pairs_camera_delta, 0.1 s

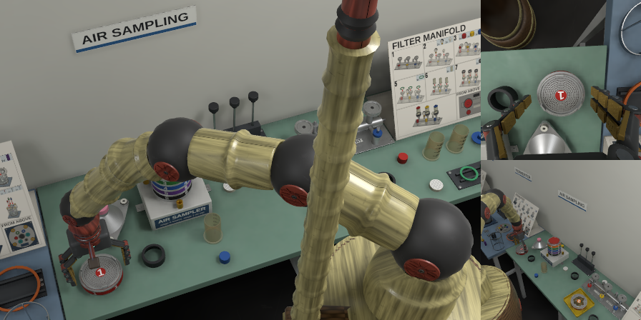R -351 275 1648, 0 62 78, -94 27 -22, 124. Base. Camera 1500, 1 -62 -78

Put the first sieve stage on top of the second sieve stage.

position x=-1 y=+12 z=+15 rotation rx=+0.1 ry=-0.2 rz=+0.1
